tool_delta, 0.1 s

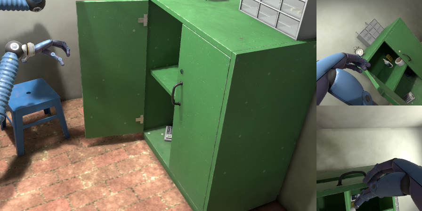R -429 811 1632, 84 54 -7, 41 -56 72, 40, tips 15 14 145, 23 69 142, 6 69 142, -10 70 138. L -412 438 1620, 42 91 -3, -91 42 6, 116, tips 15 27 139, 23 -111 142, 6 -111 142, -11 -112 137. Camera 1395, 3 55 84, 100 -5 0

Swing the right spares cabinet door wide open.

R454480523495505518500t500500500i500501500m500500500r500500500 L500500500500500500500
